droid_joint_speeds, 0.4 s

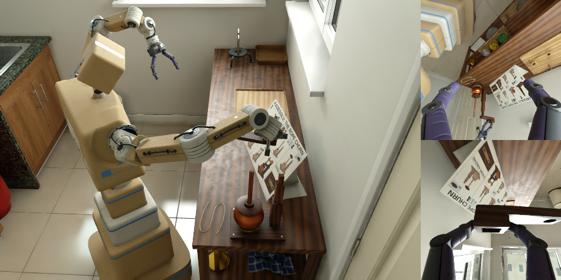R joints 135 53 -127 58 -61 49 -25, 534 -439 379, 49 49 -72, -70 71 0, 46, tips 0 -31 146, 0 32 146. L joints 134 49 -102 100 -71 42 -11, 403 217 386, 13 -51 -85, 97 24 0, 115, tips 0 66 146, 0 -65 146. Torso joints 474. Base. Camera -187 -1233 1273, 37 66 -65, 86 -51 -3

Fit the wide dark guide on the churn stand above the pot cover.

[0.00, 0.00, 0.00, 0.00, 0.00, 0.00, 0.00, 0.75, 0.000, 0.000, 0.000, 0.000, 0.000, 0.000, 0.00, 0.00, 0.00, 0.00, 0.00, 0.00, 0.00, 0.09, 0.000, 0.000, 0.000, 0.000, 0.000, 0.000, 0.000, -0.127, -0.226, 0.175]
